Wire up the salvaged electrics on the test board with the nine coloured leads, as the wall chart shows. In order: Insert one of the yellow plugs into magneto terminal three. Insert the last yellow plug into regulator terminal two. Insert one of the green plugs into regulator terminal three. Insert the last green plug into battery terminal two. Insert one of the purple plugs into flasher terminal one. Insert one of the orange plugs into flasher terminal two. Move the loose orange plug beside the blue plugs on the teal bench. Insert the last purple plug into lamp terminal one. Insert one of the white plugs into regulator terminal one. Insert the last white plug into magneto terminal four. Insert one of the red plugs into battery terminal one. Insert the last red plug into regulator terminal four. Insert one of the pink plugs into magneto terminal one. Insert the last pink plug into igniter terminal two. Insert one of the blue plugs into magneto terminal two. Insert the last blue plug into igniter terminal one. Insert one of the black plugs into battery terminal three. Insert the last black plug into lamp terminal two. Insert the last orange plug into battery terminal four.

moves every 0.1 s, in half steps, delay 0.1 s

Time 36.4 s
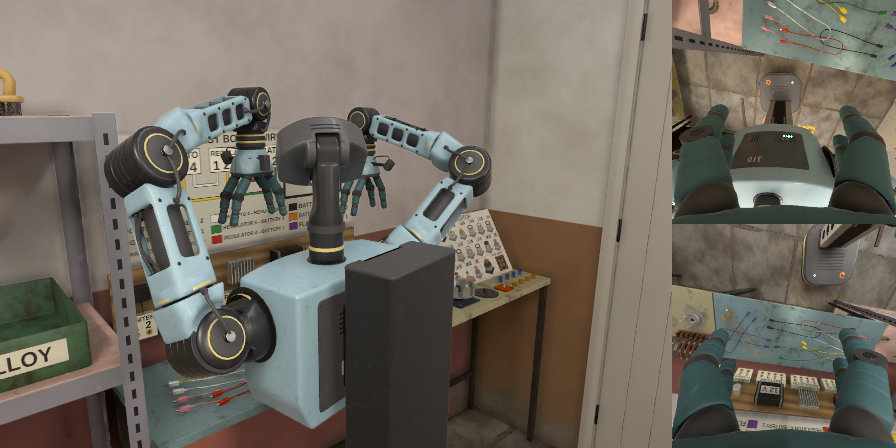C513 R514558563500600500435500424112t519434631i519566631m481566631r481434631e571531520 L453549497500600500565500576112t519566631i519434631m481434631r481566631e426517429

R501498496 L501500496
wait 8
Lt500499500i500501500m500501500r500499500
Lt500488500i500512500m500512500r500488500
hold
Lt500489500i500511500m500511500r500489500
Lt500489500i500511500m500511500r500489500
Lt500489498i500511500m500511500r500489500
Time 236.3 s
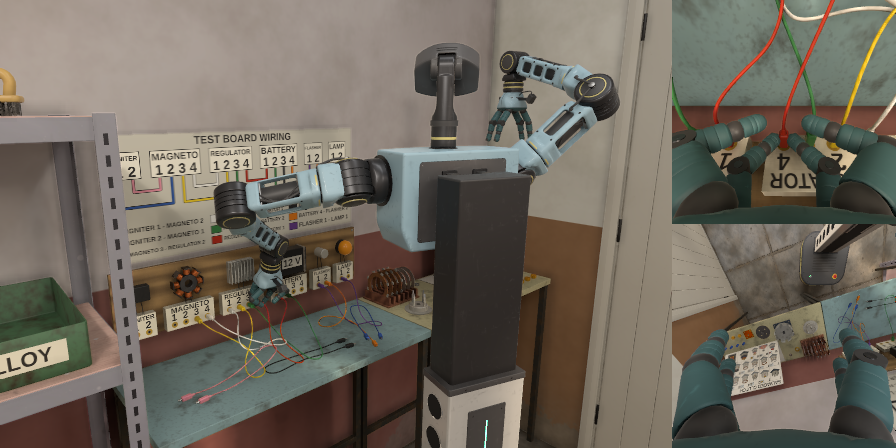C513 R632517633500600500407500463112t519434631i519566631m481566631r481434631e663490569 L439642606480594526422500438029t519523609i519477609m481489633r481511633e437551528

L491502511
L493502507
hold
L498500502
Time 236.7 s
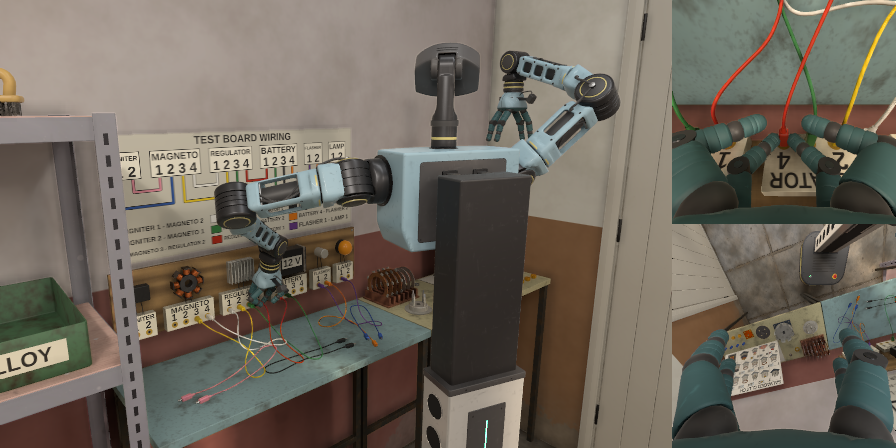C513 R632517633500600500407500463112t519434631i519566631m481566631r481434631e663490569 L439643606480594526422500438029t519523609i519477609m481489633r481511633e437551529

hold
hold
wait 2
Lm500493500r500507500
Lm500490500r500510500
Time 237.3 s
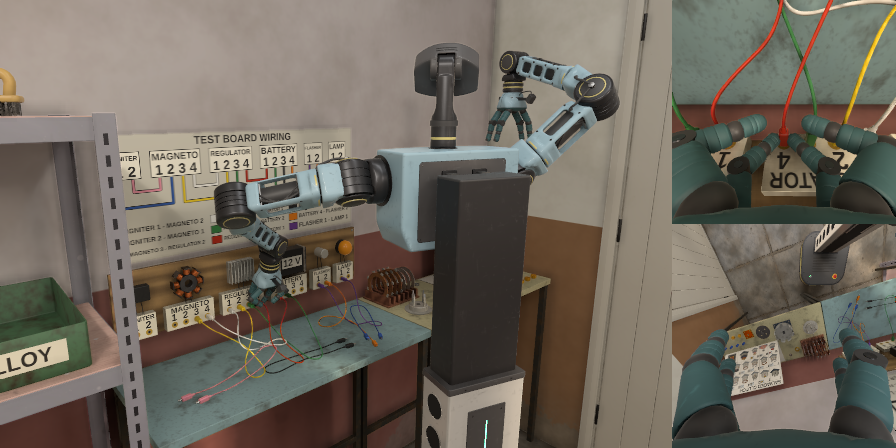C513 R632517633500600500407500463112t519434631i519566631m481566631r481434631e663490569 L439643606479594526422500438029t519523609i519477609m481489633r481511633e437551528

Lm500491499r500509499
L500500498m500492499r500508499
Lm500499499r500504499
Lm500502500r500503501
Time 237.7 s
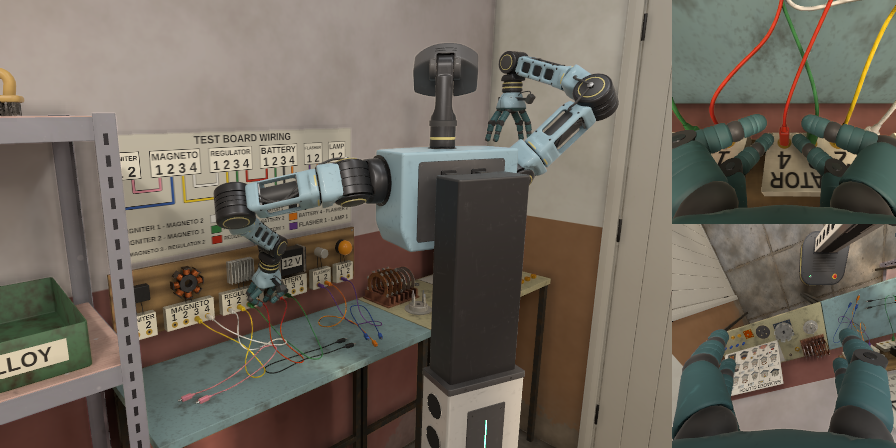C513 R632517633500600500407500463112t519434631i519566631m481566631r481434631e663490569 L438643607480594526422500438029t519523609i519477609m481480632r481518631e437551529

Lr500502502
Lr500501503
Lr500499502
Lm500501500r500499502
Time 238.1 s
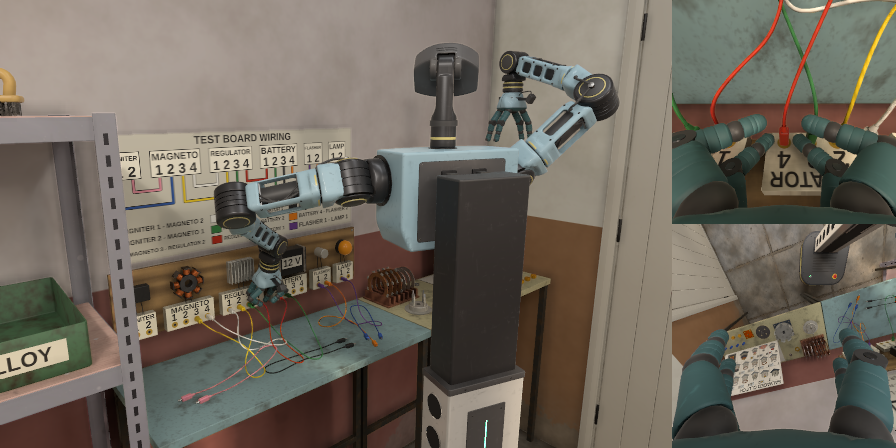C513 R632517633500600500407500463112t519434631i519566631m481566631r481434631e663490569 L438643607479594526422500438029t519523609i519477609m481482632r481517632e437551528

hold
Lr500501501
Lr500503499
Lr500505498
L505494495r500508498
L510484487r500508498
L516468472500498500500
